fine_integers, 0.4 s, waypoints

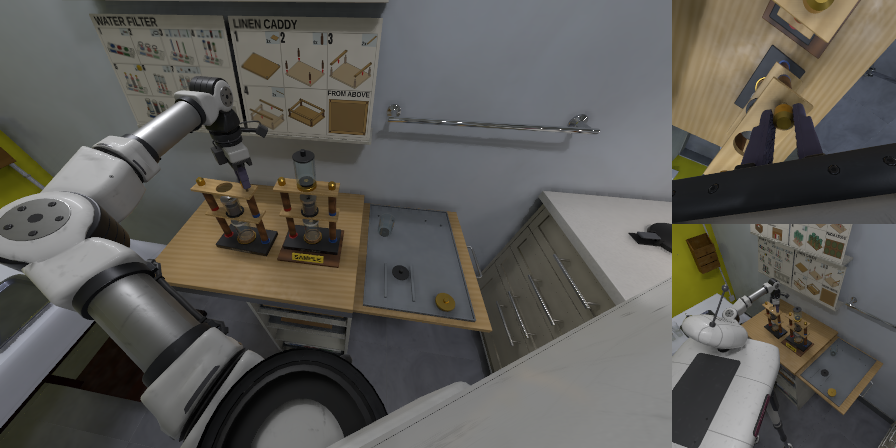R 826 28 288, 0 0 -100, -96 -29 0, 21. Base. Head -21 47. Camera 245 -29 673, 64 -24 -73, -36 -93 0
82636,2836,28823,-25232,18688,20,2054,0,0,0,-3667,8203

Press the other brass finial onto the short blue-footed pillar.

82680,2764,26681,-25233,18698,-10,0,1,-1,1,-3667,8203
